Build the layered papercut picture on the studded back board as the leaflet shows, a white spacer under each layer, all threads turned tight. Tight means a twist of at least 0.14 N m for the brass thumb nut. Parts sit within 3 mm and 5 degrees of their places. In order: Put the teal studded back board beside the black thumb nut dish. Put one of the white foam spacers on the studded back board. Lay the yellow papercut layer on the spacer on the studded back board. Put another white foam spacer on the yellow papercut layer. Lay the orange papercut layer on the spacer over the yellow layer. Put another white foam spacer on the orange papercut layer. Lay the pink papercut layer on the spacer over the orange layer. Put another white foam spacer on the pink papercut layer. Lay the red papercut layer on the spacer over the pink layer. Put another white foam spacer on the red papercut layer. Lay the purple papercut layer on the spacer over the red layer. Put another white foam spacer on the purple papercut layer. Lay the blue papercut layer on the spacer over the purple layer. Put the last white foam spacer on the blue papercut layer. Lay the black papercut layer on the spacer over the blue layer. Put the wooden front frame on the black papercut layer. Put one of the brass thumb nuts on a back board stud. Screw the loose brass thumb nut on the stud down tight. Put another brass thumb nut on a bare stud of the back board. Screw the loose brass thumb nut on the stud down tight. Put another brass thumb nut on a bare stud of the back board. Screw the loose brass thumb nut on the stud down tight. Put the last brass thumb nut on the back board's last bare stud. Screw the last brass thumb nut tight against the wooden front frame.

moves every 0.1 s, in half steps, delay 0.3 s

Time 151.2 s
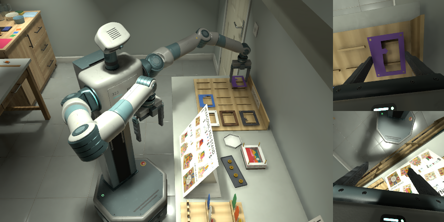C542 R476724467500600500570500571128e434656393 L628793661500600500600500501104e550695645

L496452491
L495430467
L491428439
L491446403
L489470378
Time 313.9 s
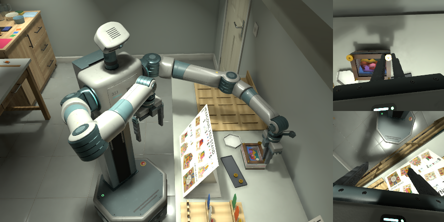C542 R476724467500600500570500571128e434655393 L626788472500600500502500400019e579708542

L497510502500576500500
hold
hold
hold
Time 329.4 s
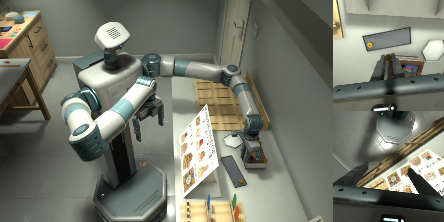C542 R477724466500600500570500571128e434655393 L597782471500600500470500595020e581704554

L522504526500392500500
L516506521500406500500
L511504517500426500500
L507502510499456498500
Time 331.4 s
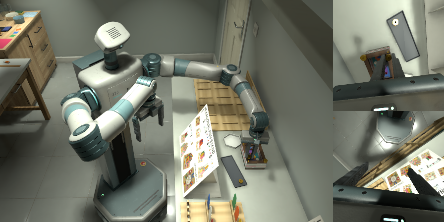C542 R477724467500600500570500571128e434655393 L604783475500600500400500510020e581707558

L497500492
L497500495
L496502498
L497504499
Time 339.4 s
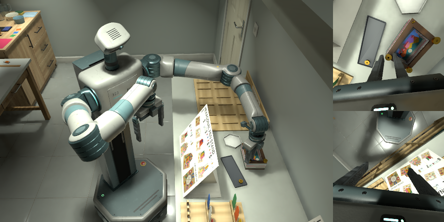C542 R477724467500600500570500571128e434656393 L604787473500600500567500574029e581704554

L496498501500352500500
L497498499500352500500
L497498499500352500500e498502497
L498498501500352500500
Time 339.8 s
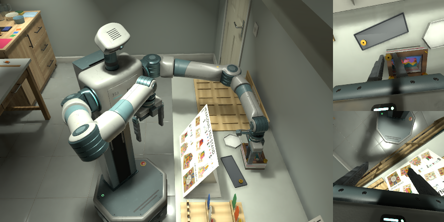C542 R477724467500600500570500571128e434656393 L604787473500600500488500599029e581704554

L498498501500352500500
L498496501500354500500e498502494
L496496501499390498500
L496498501499436498500
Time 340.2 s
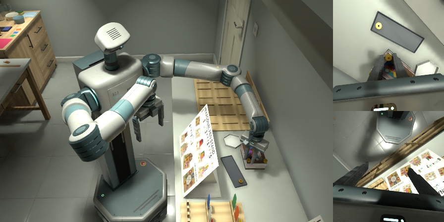C542 R477724466500600500570500571128e434656393 L604787473500600500412499547029e581704553

L496498501
L498498501500494500500
hold
hold
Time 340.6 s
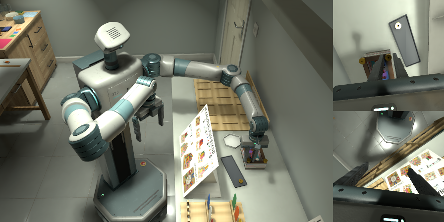C542 R477724467500600500570500571128e434655393 L604787473500600500400500501029e581704554

L497498499500500500484
hold
hold
hold
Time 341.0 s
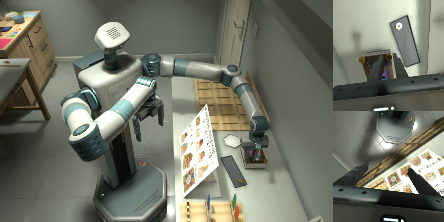C542 R477724467500600500570500571128e434655393 L604787473500600500400500500026e581704554

L497498499500518500500
L497498499500562500490
L497500499500606500500e499500491
L497500499500634500500
L497500499500644500500
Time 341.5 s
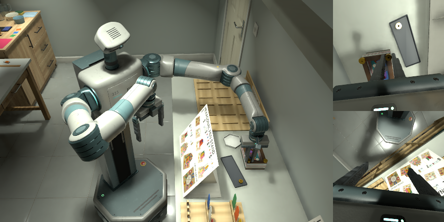C542 R477724467500600500570500571128e434655393 L604787473500600500401500510021e581704554

L497500499500648500500e498500494
L497500499500648500500
L496500501500648500500
L496500501500648500500e499502491
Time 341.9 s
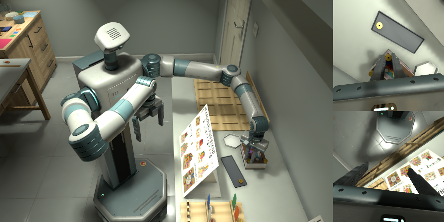C542 R476724467500600500570500571128e434656393 L604787473500600500438500578021e581704553

L496500501500650500500
L496500501500650500500
L496500501500648500500e499502491
L497500499500648500500
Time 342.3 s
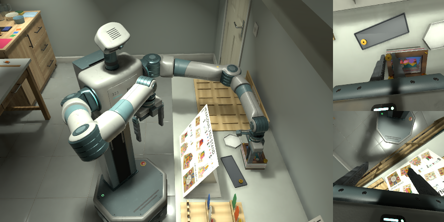C542 R477724466500600500570500571128e434655393 L604787473500600500507500600021e581704553

L497500499500648500500
L497500499500648500500e499502491
L497500499500648500500
L498500501500648500500
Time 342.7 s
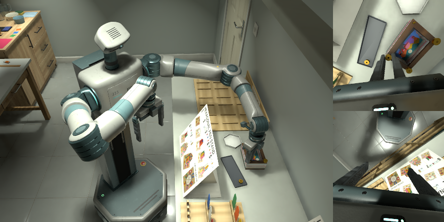C542 R476724467500600500570500571128e434655393 L604787473500600500586500551021e581704553

L498500501500650500500e499502498
L498500501500648500500
L498500501500648500500
L498500501500648500500e499500491
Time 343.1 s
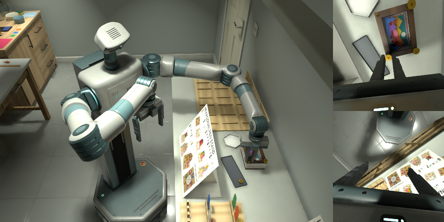C542 R476724467500600500570500571128e434655393 L604787473500600500595500469021e581704553

L497500499500648500500
L497500499500648500500
L497500499500648500500e498502494
L498500501500650500500
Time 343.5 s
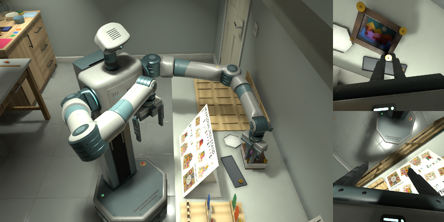C542 R477723466500600500570500571128e434655393 L604787473500600500539500408021e581703553

L498500501500650500500
L498500501500648500500e499502491
L498500501500648500500
L496500501500630500500e499496491
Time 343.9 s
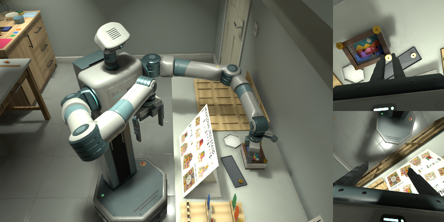C542 R476724467500600500570500571128e434656393 L604787473500600500466500406021e581703553

L496500501500588500500
hold
hold
hold
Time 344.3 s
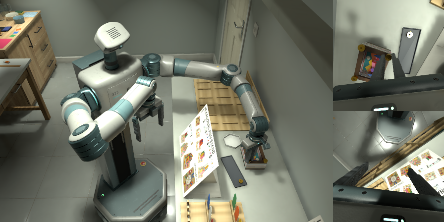C542 R477724466500600500570500571128e434655393 L604787473500600500406500465021e581703553

hold
L497498499500500500500
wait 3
L497498499500500500500
hold
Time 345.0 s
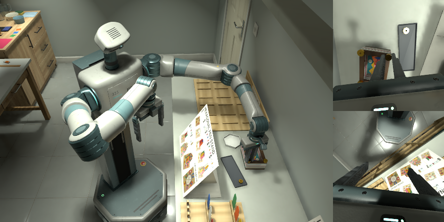C542 R477724467500600500570500571128e434655393 L604787473500600500404500471021e581703553

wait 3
L497498499500456500510
L497498499500410500508
L498498501500374500500e498504494
L497496502500362500500
L497496502500358500500
L497498502500356500500e499500496
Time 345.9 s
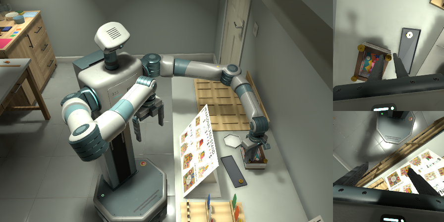C542 R477724466500600500570500571128e434655393 L604788472500600500417500445029e581703553

L497498499500356500500
L497496499500356500500
L497496499502356499500
L498498501502356499500e498500494
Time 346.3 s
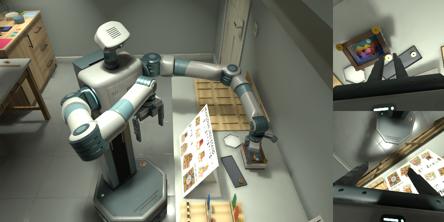C542 R477724467500600500570500571128e435655393 L604788473499600500493500400029e581703553

L498498501500356500500
L498498501500356500500
L498496501500356500500e498500494
L496496501500356500500
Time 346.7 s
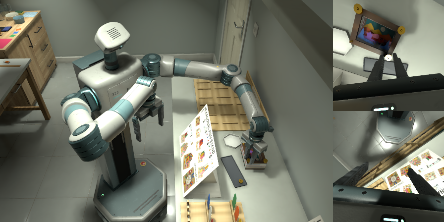C542 R477724467500600500570500571128e434655393 L604788473500600500561500421029e581704553

L496498501500356500500
L496498501500356500500e499504491
L497498499500356500500
L497496499500356500500
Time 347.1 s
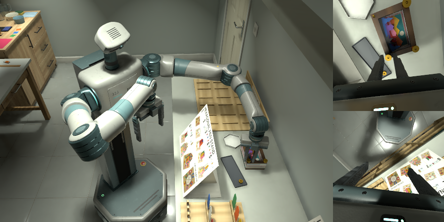C542 R477724467500600500570500571128e434655393 L604787473500600500600500502029e581703554

L497498499500356500500e498502494
L497498502500356500500
L498498501500356500500
L497496499500358500500e498500494
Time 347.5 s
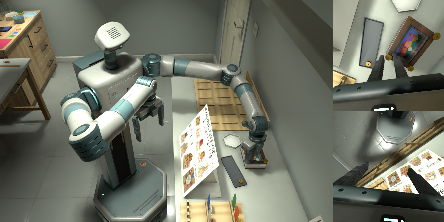C542 R477724467500600500570500571128e434655393 L604787473500600500566500575029e581704554

L497498499500356500500
L497496499500356500500
L497498502500356500500e498502494
L497498502500356500500
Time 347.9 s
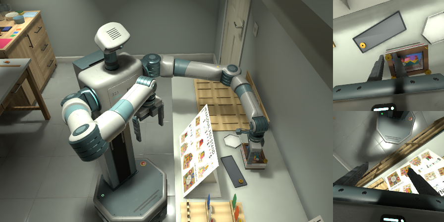C542 R477724467500600500570500571128e434656393 L604787473500600500489500599029e581704553

L497498502500356500500
L497498499500362500500e498502497
L497498499499398498500
L497496499
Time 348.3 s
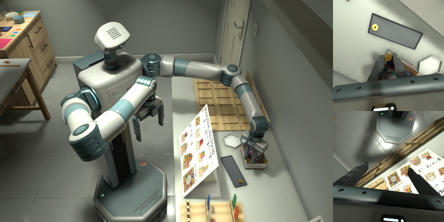C542 R477724466500600500570500571128e434655393 L604787473500600500419499559029e581704553

hold
L497496499500496500500
hold
hold
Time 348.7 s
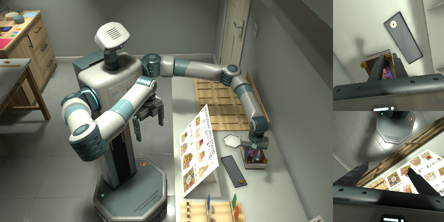C542 R477724466500600500570500571128e434655393 L604787473500600500402500518029e581704553

hold
L497498502500546500484
L497500502500592500500
L497500502500628500500e498504494
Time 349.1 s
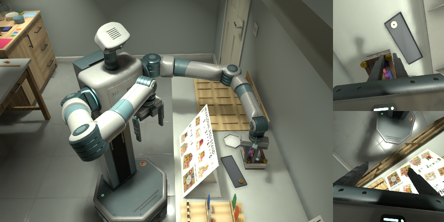C542 R477724466500600500570500571128e434655393 L604787472500600500402500518029e581704553

L498500501500640500500
L498500501500642500500
L498500501500644500500e499502491
L498500501500644500490
